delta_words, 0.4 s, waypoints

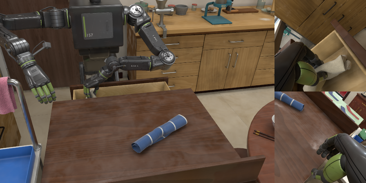R -350 570 840, 18 98 4, 60 -8 -80, 36, tips 15 21 124, 21 72 125, 4 72 126, -13 73 122, -27 75 109. L -240 749 1107, -10 99 -8, 97 11 19, 1, tips 15 -34 125, 21 -51 126, 4 -49 126, -13 -47 122, -28 -49 109. Base. Camera 1496, 1 54 84, 100 -1 0

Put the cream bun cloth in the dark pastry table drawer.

R right 0 open 1t500500500i500500500m500500500l500500500 L right 13 down 16 away 3 tipnear 1 tipleft 5 close 1t502485495i499508497m501506498r500500500l500500500 B500500500
